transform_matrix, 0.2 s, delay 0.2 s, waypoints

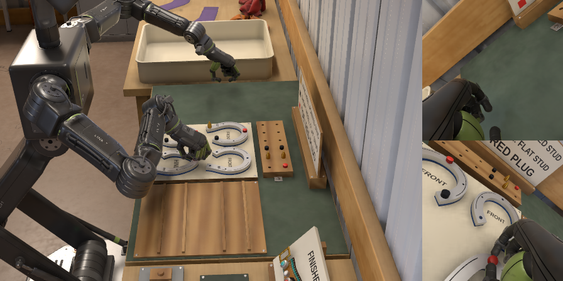R 427 -84 12, 1 -1 -100, 99 -14 1, 4, tips 17 33 107, 18 59 108, 7 45 63, -10 43 56, -22 42 51. L 537 380 43, 0 -2 -100, -100 1 0, 13, tips 17 -27 106, 17 -67 108, 6 -43 74, -10 -40 66, -21 -39 59. Base. Camera 483 -1626 1076, 0 84 -54, 100 -2 -4
right matrix: 0.141 0.990 0.010 0.427 0.990 -0.141 -0.006 -0.084 -0.005 0.011 -1.000 0.012; gripper: 0.004; thumb: 0.017 0.033 0.107; index: 0.018 0.059 0.108; middle: 0.007 0.045 0.063; ring: -0.010 0.043 0.056; little: -0.022 0.042 0.051
left matrix: -0.009 -1.000 -0.002 0.537 -1.000 0.009 -0.017 0.380 0.017 0.002 -1.000 0.043; gripper: 0.013; thumb: 0.017 -0.027 0.106; index: 0.017 -0.067 0.108; middle: 0.006 -0.043 0.074; ring: -0.010 -0.040 0.066; little: -0.021 -0.039 0.059
base: 0.000 0.000 0.000

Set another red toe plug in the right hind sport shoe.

right matrix: 0.141 0.990 0.010 0.428 0.990 -0.141 -0.007 -0.083 -0.005 0.010 -1.000 0.018; gripper: 0.009; thumb: 0.018 0.030 0.106; index: 0.017 0.063 0.108; middle: 0.007 0.044 0.068; ring: -0.010 0.042 0.058; little: -0.022 0.041 0.052
left matrix: -0.018 -1.000 -0.004 0.537 -1.000 0.018 -0.014 0.380 0.014 0.004 -1.000 0.043; gripper: 0.014; ring: -0.010 -0.040 0.065; little: -0.022 -0.039 0.058
